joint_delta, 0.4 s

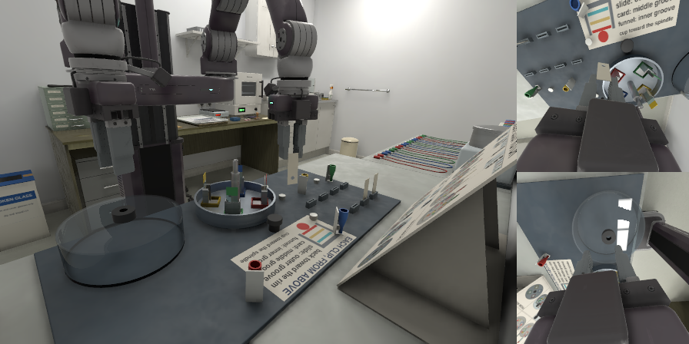R joints 14 16 40 101 -1 23 70, 384 -272 1001, 0 0 -100, -99 -11 0, 43. L joints -18 39 25 80 -1 34 -7, 493 51 985, 3 0 -100, -44 -90 -2, 24. Torso joints 825. Base. Camera 815 -388 1129, -65 68 -34, 72 70 3

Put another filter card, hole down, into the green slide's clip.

R500501500499501500499500 L365459505535508512463498 B500500500
